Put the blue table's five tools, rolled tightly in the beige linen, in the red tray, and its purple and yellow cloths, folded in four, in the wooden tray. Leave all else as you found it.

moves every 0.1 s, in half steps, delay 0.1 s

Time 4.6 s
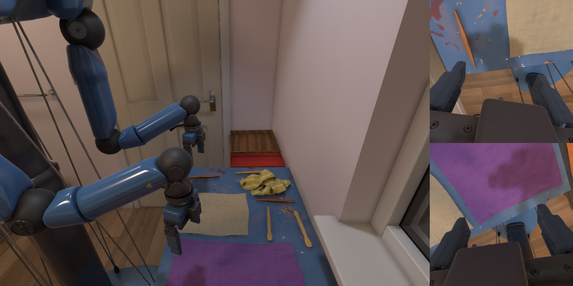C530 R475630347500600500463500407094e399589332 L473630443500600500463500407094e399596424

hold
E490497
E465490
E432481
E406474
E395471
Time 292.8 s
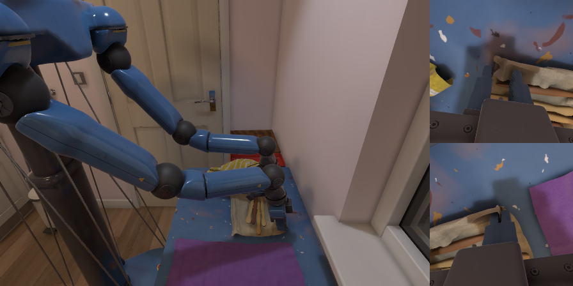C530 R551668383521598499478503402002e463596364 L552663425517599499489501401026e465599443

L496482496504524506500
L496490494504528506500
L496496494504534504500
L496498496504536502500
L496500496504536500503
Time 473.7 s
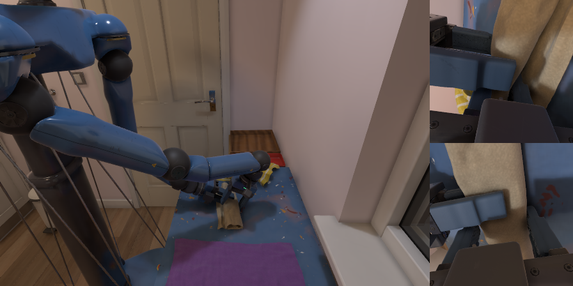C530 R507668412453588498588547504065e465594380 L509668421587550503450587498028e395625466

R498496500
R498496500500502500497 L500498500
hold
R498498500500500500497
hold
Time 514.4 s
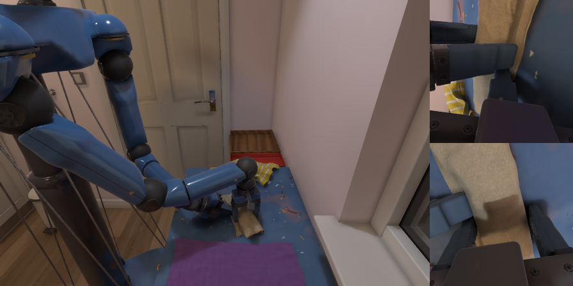C530 R521673400500600500597500525074e448612368 L510671407581555521446583486000e410626453

R504500500
R506500502500500502492
hold
R504498502500500500494
R506500502
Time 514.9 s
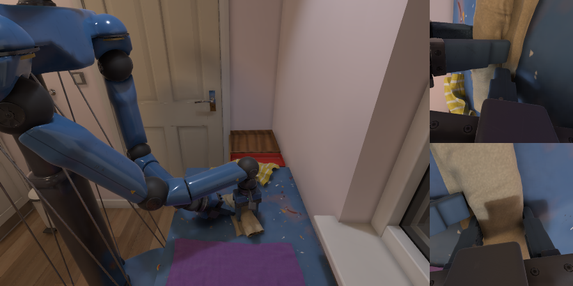C530 R522673401500600500597500525049e449611369 L510671407581555521447583486000e410626453

R506500502500500500496
R506500500
R506500500500500500495
R506500502
R504500502
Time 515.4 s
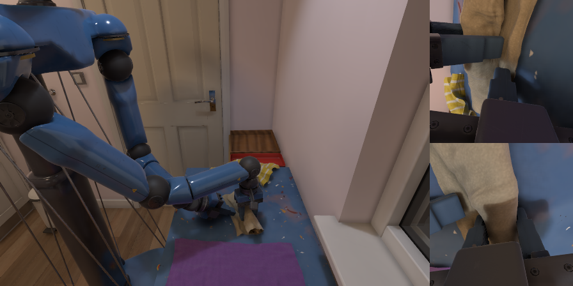C530 R524673401500600500597500525040e451610369 L510671407581555521447583486000e410626453

hold
R502500500
hold
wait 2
L496504500
L492504498
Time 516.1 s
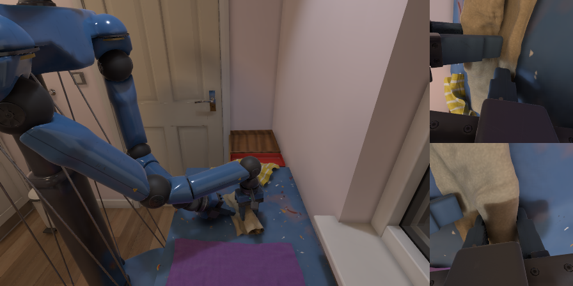C530 R524673401500600500597500525040e451610370 L510671407581555521447583486000e410626453

L492504498
L490504498
L490504498
L490504498
L490504498
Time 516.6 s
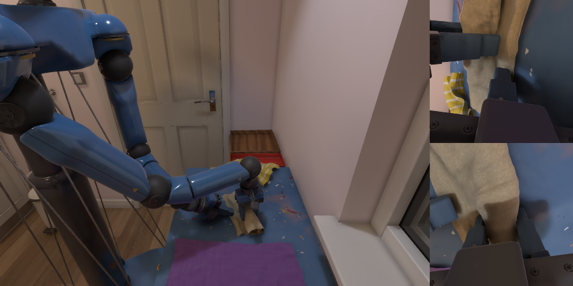C530 R524673401500600500597500525040e451610370 L508671406581555521447583486000e409626454

L490506498
L490506498
L488504499
hold
hold
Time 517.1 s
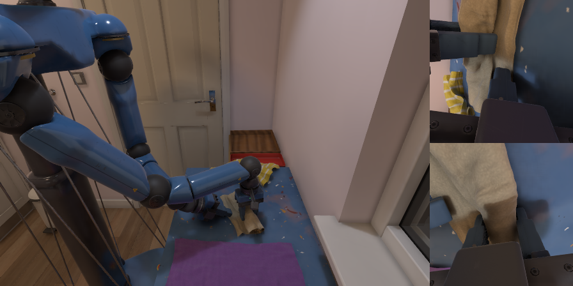C530 R524673401500600500597500525040e451610370 L506671405581555521447584486000e409626454

hold
L498500500
L498494500
L498492500
L502492498
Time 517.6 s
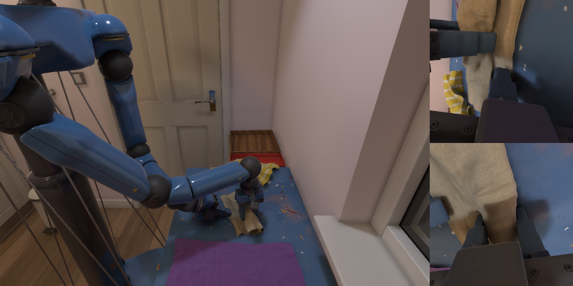C530 R524673401500600500597500525040e451610370 L506670405581556521446583486000e409627454

L506496490
L509498482
L511500474
L515500469
L513498473
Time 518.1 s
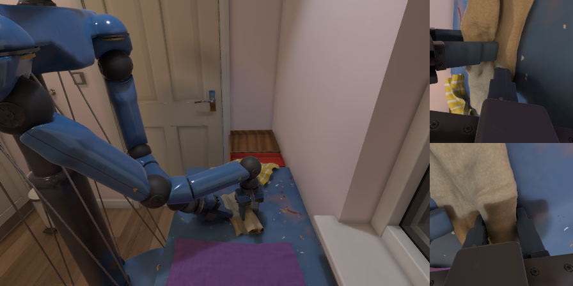C530 R524673401500600500597500525040e451610370 L508670401580556521446583486000e413626450

L509498480
L505504488
L504508494
L502510498
L500508500
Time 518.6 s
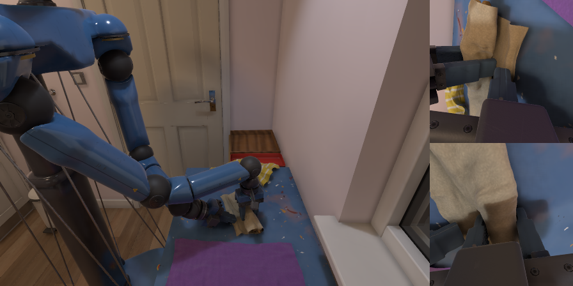C530 R524673401500600500597500525040e451610370 L511671396580556521446583486000e415626446

L498504498
hold
L496506498
L494506498
L492506498
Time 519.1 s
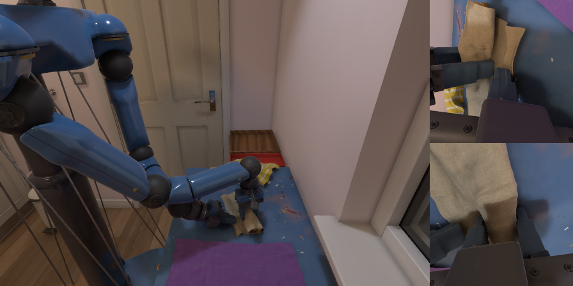C530 R524673401500600500597500525040e451610370 L510671396581555521447584486000e415626446

L490506498
L486506499
L484506499
L484506499
L484506499
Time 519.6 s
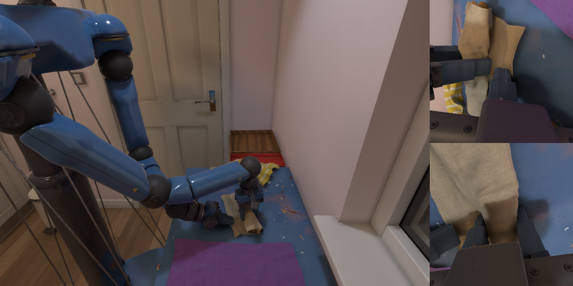C530 R524673401500600500597500525040e451610370 L508671395581555521447584486000e414626447

hold
L492506500
hold
hold
R502500500500500498497
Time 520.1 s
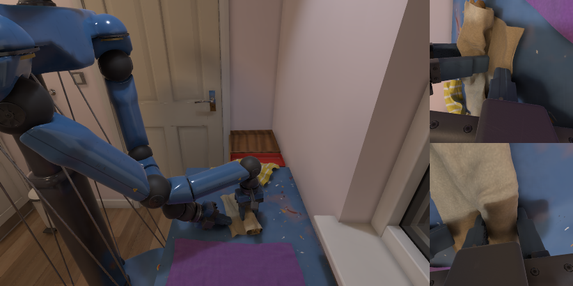C530 R524673401500600500597500525040e451610370 L506671395581555521447584486000e413626447

R502500500502500496500
R500500500502500492493
R500502500502500492500
R498504500502500494500
R496504498502500496497
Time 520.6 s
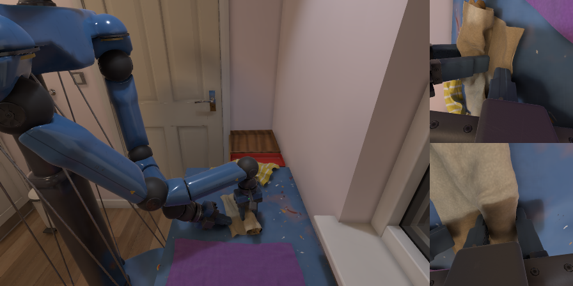C530 R524672401505600501597495525033e448612368 L506671395581555521447584486000e413626447

R496502498502500498493
R498502498500500498500
R498502500
R498502500
hold
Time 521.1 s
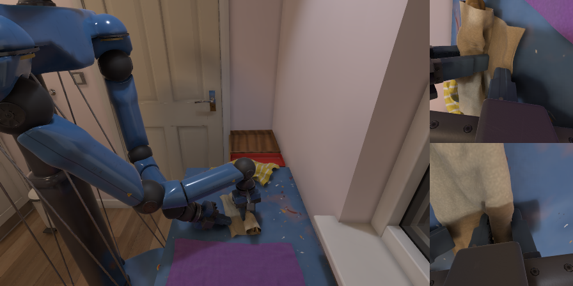C530 R523673401507600502596493525028e446613368 L506671395581555521447584486000e413626447

hold
hold
hold
L498500502
L496496504498500504500
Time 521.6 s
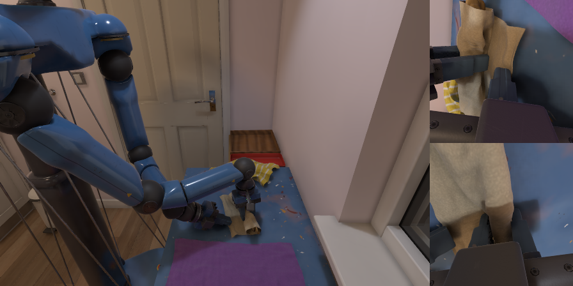C530 R523673401507600502596493525028e446613368 L506671395581555521447583486000e413626448

R498502500
hold
hold
hold
L498498500
L492498498
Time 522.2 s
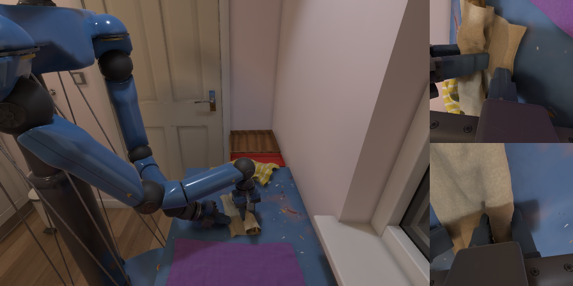C530 R523673401507600502596493525028e446613368 L505671395580556520445583486000e413626448

L484496497
L476494499502498500500
L472492503
L465488514500500502500
L457482524
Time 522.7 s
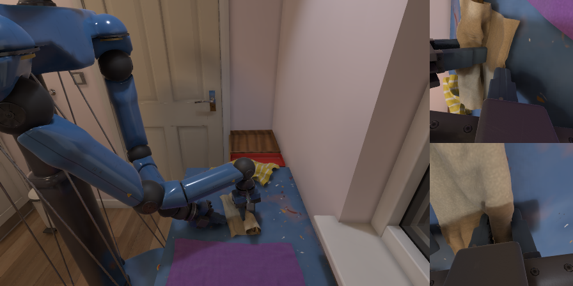C530 R523673401507600502596493525028e446613368 L499669396580556521445583486000e410626452

L458478538498500504500
L462476548498500506500
L472478549498500510500
R498502500500500498500 L482480549497498514500
R498502498504500492500 L488480551495498516500
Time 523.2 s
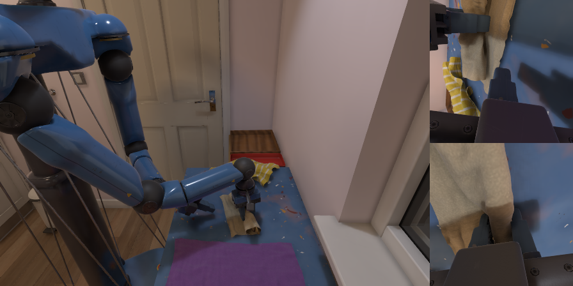C530 R523672401507600502596493525028e445614368 L489663407576562520439578485000e402626464

R498500498505500484500 L490482550495500518500
R498498500505500478497 L492482552497500516500
R498498500507500474500 L496484552497500518510
R498496500507500472500 L500486552495500522508
R498496498507500470500 L504488550493498526513
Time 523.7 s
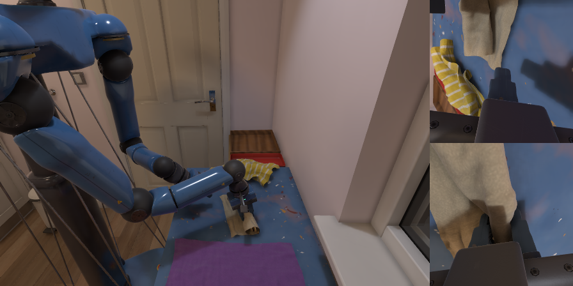C530 R523672401526596507593473524028e433620363 L487658422563576517427565481000e394625469

R498498498509500470500 L508490550493498528500
R498498498509500470500 L514490549493500528510
R496498498509500470500 L518490549493500528500
R496498500509500470500 L520492545491498526504
R496498498507500468500 L513502525487490521500
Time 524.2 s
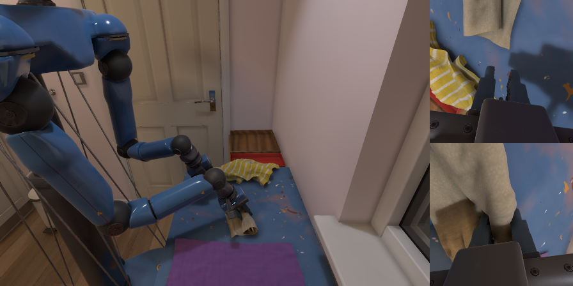C530 R522670401555582515580443520028e418625356 L491655437538592509411539476024e399626460

R496498498507500468500 L506512506483482513504
R496498498509500470500 L502514498480478511500
R496498498509500470500 L500512498478476511503
R496500498507500472500 L500510498478476509500
R496500498507500474500 L502510498478476509504
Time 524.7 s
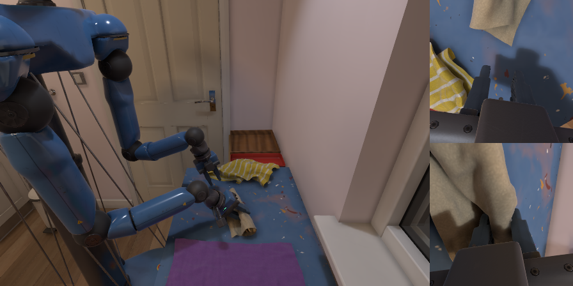C530 R521669400575564519562423516028e406626351 L492658438527596499414524454031e403626458

R498500498507500476500 L502510498480478511500
R498502500505500482500 L502506498480478511504
R498502500502500490500 L502504498478478511500
L504504498478478511503
L504502500480476511500
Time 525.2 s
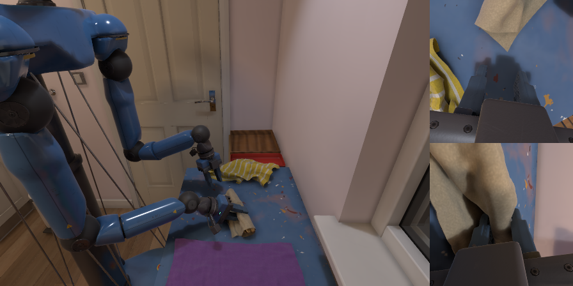C530 R520668400584550522548413513028e402627348 L493660437519597482427502432042e406627457

L504500500480476511504
R500504500 L504498500478478511500
L504496500478480511504
L504494502480480511500
L506494502480478511504
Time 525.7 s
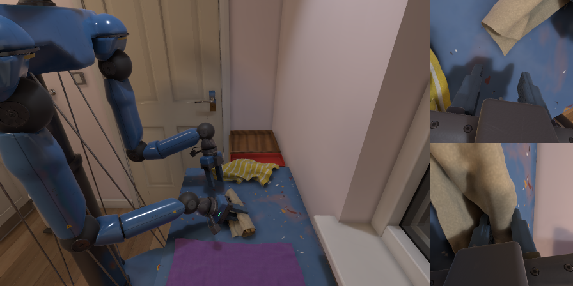C530 R520668400584549522548413513028e402627348 L493660437514594468442482421050e409627456

L506492502478478511500
L506490504479480513504
L506490504481480513500
L506488506480480511503
L506488506480480511500
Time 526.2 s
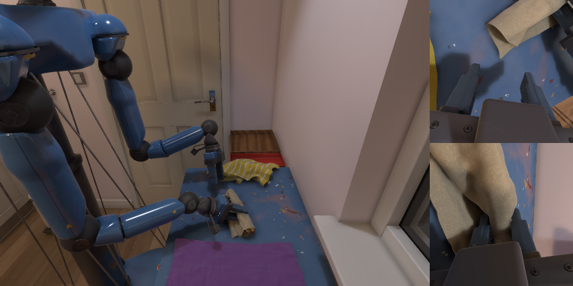C530 R520668400584549522548413513028e402627348 L495657438512586451464458417061e412626457

L508486506481480513504
L508484508479480513500
L508482510478482511504
L507482512480482511500
L507480512480482511503
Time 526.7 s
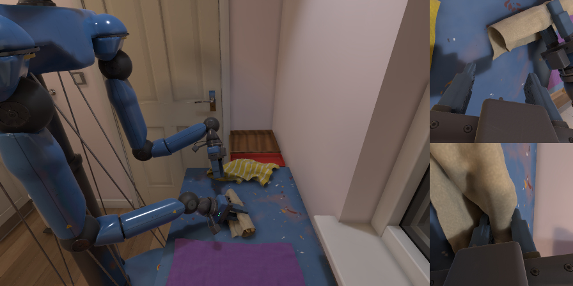C530 R520668400584549522548413513028e402627348 L497653440513578438483440422069e415626458

L507478512478484511500
L507478514479484513504
L507478516479484513500
L507476518478484511504
L507474518480484511500
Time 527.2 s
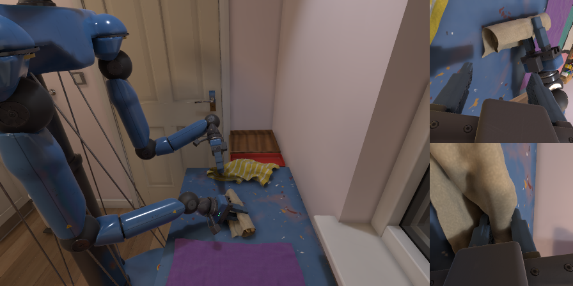C530 R520668400584549522548413513028e402627348 L499646444515565426503425434080e417626460

L505476518482486511500
L503486512488492507500
hold
hold
hold
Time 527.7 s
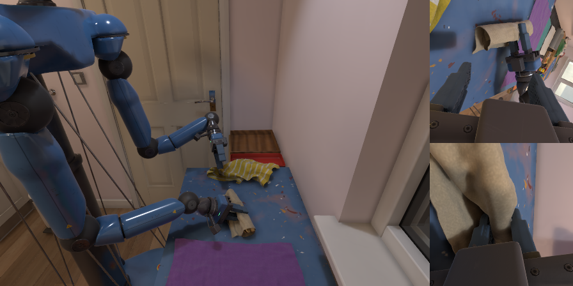C530 R520668400584549522548413513028e402627348 L500642447518558420513418444080e418626461

hold
R520478497505500488497
R542452496511500476500
R546438496515498469500
R538436496513496469500
R532438499511494472500
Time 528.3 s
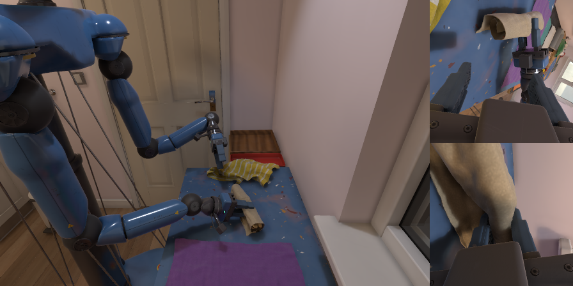C530 R528658399591531526531405505028e404627349 L500643447518558420513418444080e418626461

R526440501511492472500
R522442501511490474500
R518444503511488476500
R512446503509488476500
R506450506509486478500
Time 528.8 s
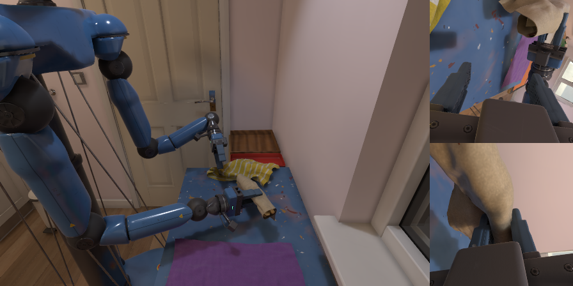C530 R534642400593504536506400497028e406626350 L500643447518558420513418444080e418626461

R502454508507482480500
R498458508505480480500
R494462510505480482500
R491468512505480484500
R487474513503478486500
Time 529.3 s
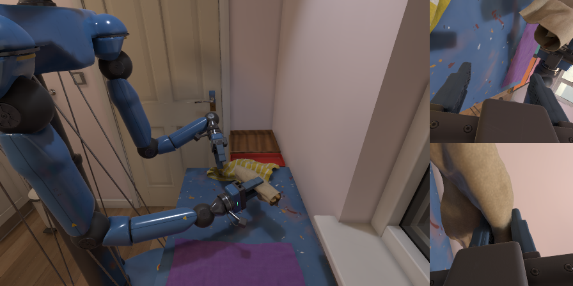C530 R534630403583483554487401489027e409626351 L500643447518558420513418444080e418626461

R483476513501476486500
R481480513499476488497
R478486511500476492500
R474492511498474494500
R472498511498472494500
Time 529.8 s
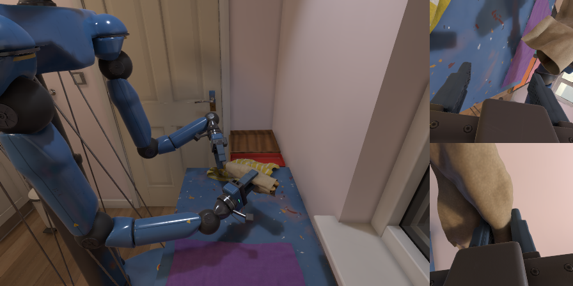C530 R529625406568476570480403486027e412626350 L500643447518558420513418444080e418626461

R470502509496472496500
R468504507494472498500
R466508505494472500500
R464514504494472502500
R462518500492472504500
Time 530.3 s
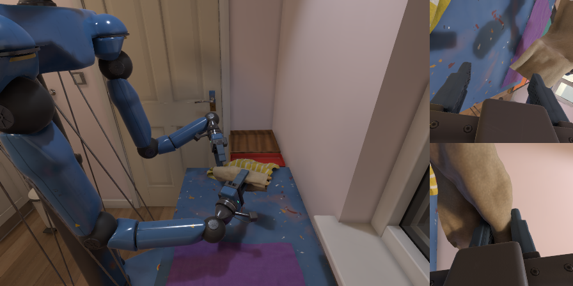C530 R520627408546479586483403485027e415626350 L500643447518558420513418444080e418626461

R462522496490472506500
R462524494488472509500
R460526490488472511500
R457528486489472513500
R461528486489474513500
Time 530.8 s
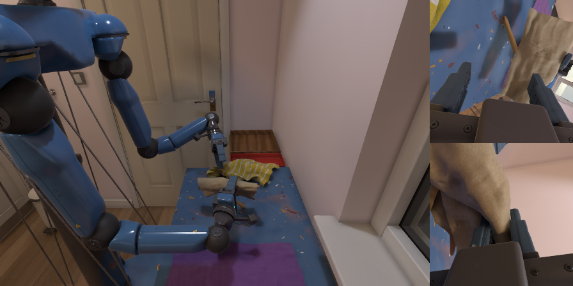C530 R509634406522491597494400492026e417625349 L500643447518558420513418444080e418626461

R476518491492484508500
hold
hold
R500498500
hold
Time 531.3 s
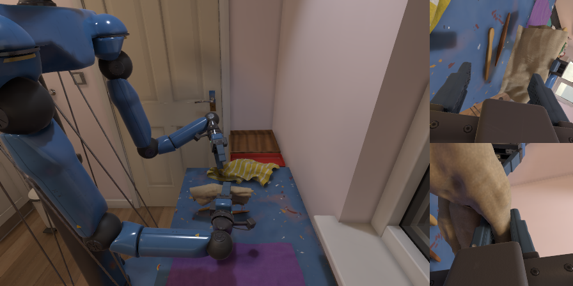C530 R504637405513496599500400496026e418625348 L500643447518558420513418444080e418626461

hold
hold
hold
hold
hold
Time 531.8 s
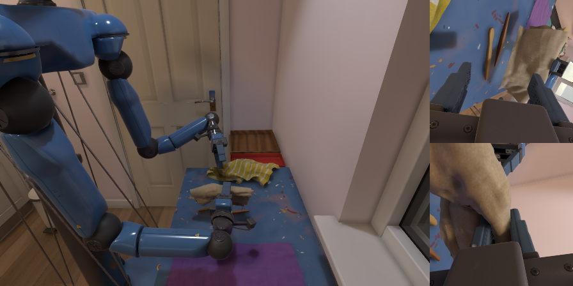C530 R504637405513496599500400496025e418625348 L500643447518558420513418444080e418626461

hold
hold
hold
hold
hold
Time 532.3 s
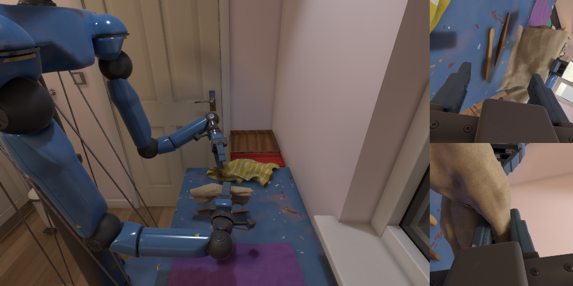C530 R504637405513496599500400496025e418625348 L500643447518558420513418444080e418626461

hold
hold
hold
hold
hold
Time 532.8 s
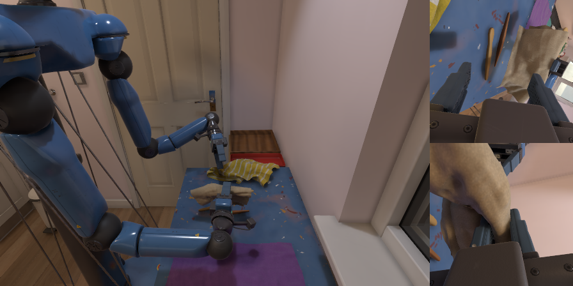C530 R504637405513496599500400496025e418625348 L500643447518558420513418444080e418626461

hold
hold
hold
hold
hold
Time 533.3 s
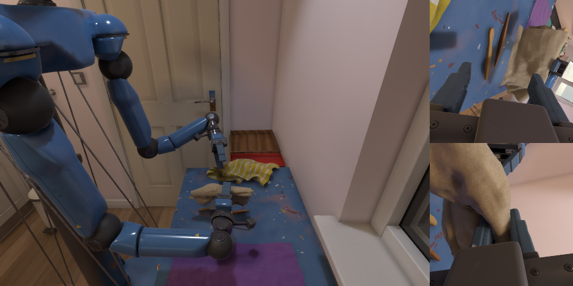C530 R504637405513496599500400496025e418625348 L500643447518558420513418444080e418626461

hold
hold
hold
L497496482490510498500
L496492464480518499497
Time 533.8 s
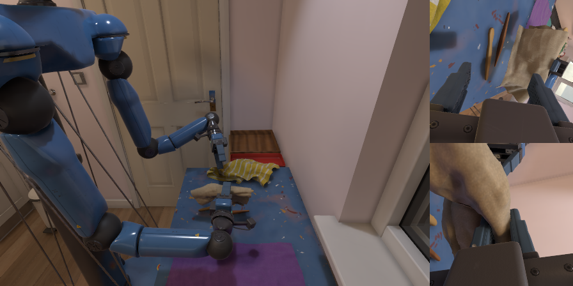C530 R504637405513496599500400496025e418625348 L499642445516555418511417446080e419626462

L494492458476522499500
L494492458476522499500
L494492458476522499500
L492494458476522499500
L492494460476522499500
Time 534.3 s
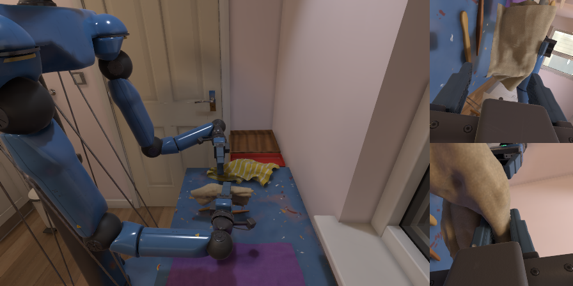C530 R505637405513496599500400496025e418625348 L498641435499537407502407463077e424625462

L492494460476520499500
L496494460480512499500
L496494460482504501497
L494494460482500503500
L492496460482500503500
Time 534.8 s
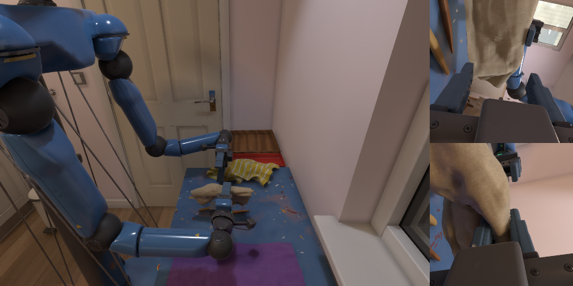C530 R505637405513496599500400496025e418625348 L497639423487517402498401483074e426624461

L494496458482500503500
L494496462484498503500
L495498478490498500500
L498500494496500500497
L500500500500500500497
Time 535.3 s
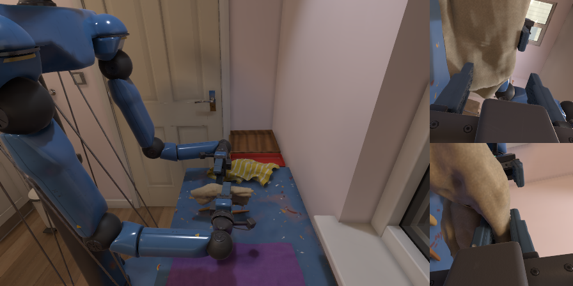C530 R505637405513496599500400496025e418625348 L495638415488504401500400496074e424625459

L500498500500500500497
hold
hold
hold
hold
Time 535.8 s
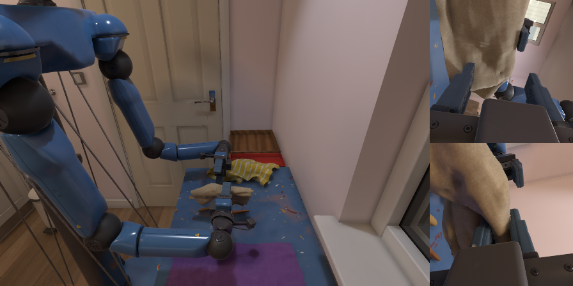C530 R504637405513496599500400496025e418625348 L495638415488503401500400497071e425625459

hold
hold
hold
hold
hold
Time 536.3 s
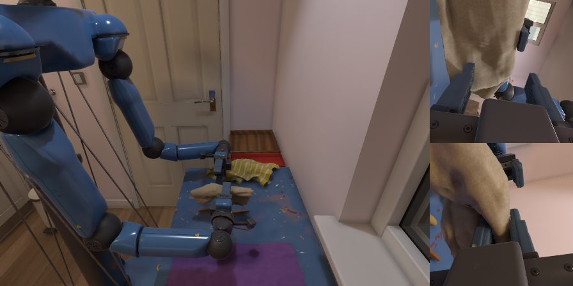C530 R504637405513496599500400496025e418625348 L495638415488503401500400497071e425625459

hold
hold
hold
hold
L497500486
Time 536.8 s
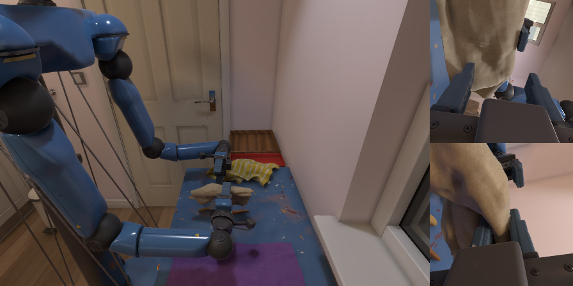C530 R504637405513496599500400496025e418625348 L495638415488503401500400497071e425625459

L497500474
L497500470498500500500
L495498470498500500497
L495498470
L497498472
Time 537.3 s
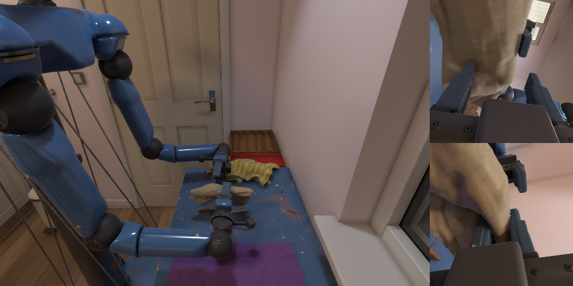C530 R504637405513496599500400496025e418625348 L494638408487503401500400497071e423625458

L497500472498500500497
L495500472500500500500
L495500470502500500497
L497498470
L497498472500500500497
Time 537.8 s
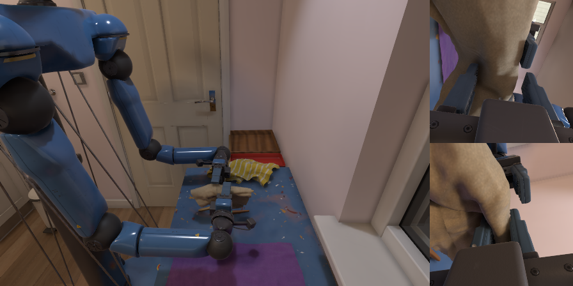C530 R504637405513496599500400496025e418625348 L493638399487503401500400497062e421625456

L497498476
L497498482502500500497
L498498490
L500498494500500500497
L500498498
